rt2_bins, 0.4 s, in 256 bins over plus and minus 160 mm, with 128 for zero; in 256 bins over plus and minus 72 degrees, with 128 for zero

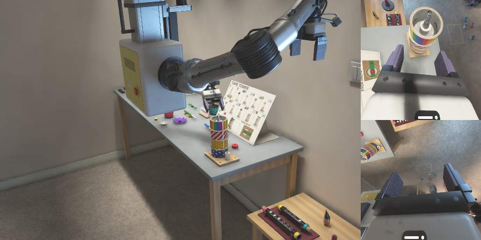R 387 -472 607, 0 0 -100, 0 -100 0, 94. L 372 124 241, -20 -77 -61, -97 25 0, 72. Base. Camera -429 -1286 834, 36 85 -37, 91 -41 -7

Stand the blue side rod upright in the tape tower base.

0 128 128 128 128 128 128 0 144 163 107 156 121 133 189 128 128 128
